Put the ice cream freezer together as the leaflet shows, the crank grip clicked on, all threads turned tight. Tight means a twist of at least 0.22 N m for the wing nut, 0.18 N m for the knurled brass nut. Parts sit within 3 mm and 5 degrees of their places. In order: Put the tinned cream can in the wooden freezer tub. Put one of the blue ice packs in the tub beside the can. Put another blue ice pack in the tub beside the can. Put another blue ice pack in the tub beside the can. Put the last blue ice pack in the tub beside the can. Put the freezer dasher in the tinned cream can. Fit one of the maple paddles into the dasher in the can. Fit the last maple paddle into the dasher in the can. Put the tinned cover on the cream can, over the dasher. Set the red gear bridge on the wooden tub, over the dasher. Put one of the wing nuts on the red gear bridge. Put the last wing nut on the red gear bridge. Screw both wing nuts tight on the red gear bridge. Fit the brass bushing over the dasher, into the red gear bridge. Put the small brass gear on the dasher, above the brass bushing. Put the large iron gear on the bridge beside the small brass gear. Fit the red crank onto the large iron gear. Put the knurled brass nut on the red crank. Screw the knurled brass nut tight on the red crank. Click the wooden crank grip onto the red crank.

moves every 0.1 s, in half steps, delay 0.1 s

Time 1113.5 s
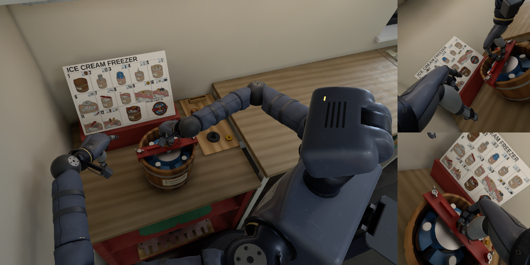C551 R483708406496600501435497576000t513536624i523553624m506548623r490543556l478542551e566662435 L437687379508594533477534409068t515510623i515397624m506457575r490459566l478460559e455652270

hold
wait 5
R503540501
R503522501
R501506502e496488501
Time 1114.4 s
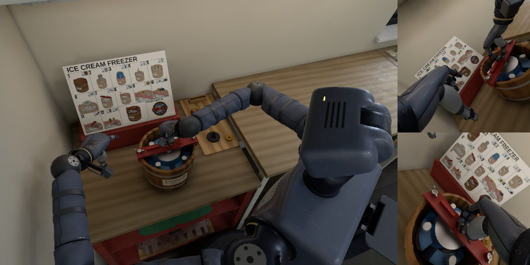C551 R483708406497600500435498576000t513537624i523553624m506549623r490543556l478542551e566662435 L436688379508594533477534409068t515510623i515397624m506457575r490459566l478460559e455652270

R500494500t502509498i500497500e494486500
R500492500t501503499i500499500
R500492500t500499500i500500499m500500499
Rt500498500i499501499m500502500
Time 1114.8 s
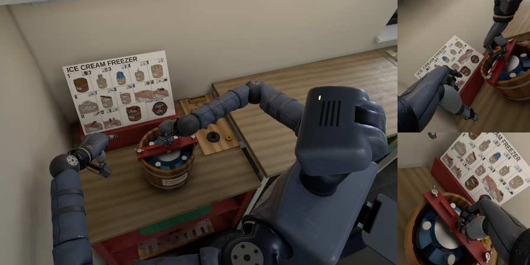C551 R483707406500600500434500576001t514536624i524555625m506549623r490543556l478542551e566660435 L436688380508594533477534409068t515510623i515397624m506457575r490459566l478460559e455652270

Rt500497500i499503499m500504500
Rt500496500i500504500m500505501
Rt501496499i500507500m500512501r500498503l500499504
Rt501498500i501504501m500510502r500497504l500499503
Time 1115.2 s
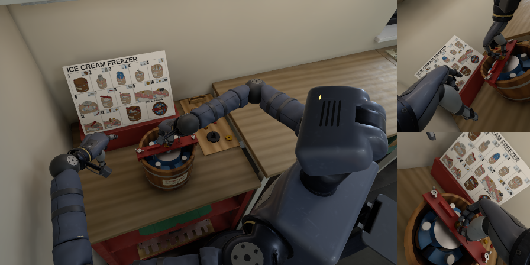C551 R483707406499600500434500576009t514532624i523558624m506553623r490543556l478542551e566660435 L436688380508594533477534409068t515510623i515397624m506457575r490459566l478460559e455652270

Rt501499500i500503501r500498506l501498506
Rl501499503
Rl500500503
Rr500500502l500500502
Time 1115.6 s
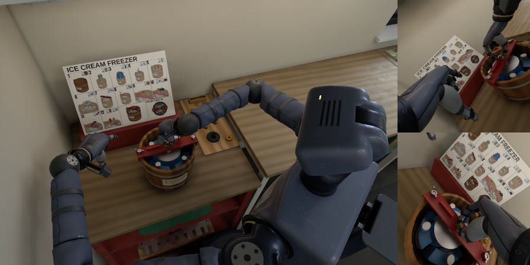C551 R483707406499600500434500576017t515531624i523562625m506562625r490540563l478540557e566660435 L436688380508594533477534409068t515510623i515397624m506457575r490459566l478460559e455652270

Rr500500502
Rr500500502
R500496500r500500502l501500501
R502476499
R505452503t500496500i501505500m500505500
R527440518502498499500t500487500i501513500m500513500l500500501
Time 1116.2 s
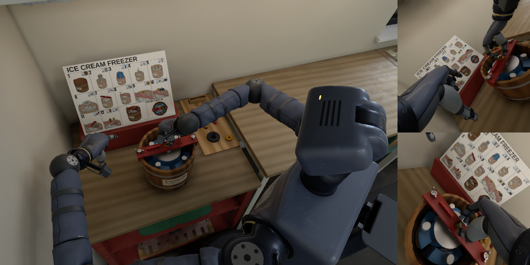C551 R484704406500600500434500576017t515531624i523563625m506562625r490540566l479539559e566658436 L436688380508594533477534409068t515510623i515397624m506457575r490459566l478460559e455652270

R555444536502494499500
R579464552500490500500i500508500m500508500e587476546
R589482559500490500500m500503500e606482546
R592494560500490500500
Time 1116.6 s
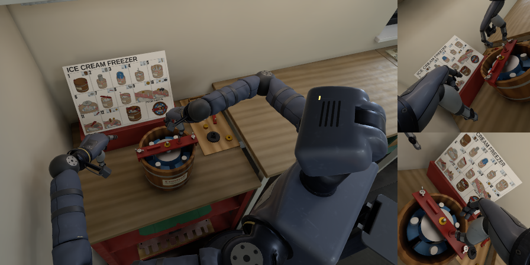C551 R493694413499600501431499573041t514519624i524575625m506575625r490540566l478539560e577654442 L435688380508594533477534409068t515510623i515397624m506457575r490459566l478460559e455652270

R589502559500490500500
R589514557499490498500
R589524557499488498500
R584538554500488500500
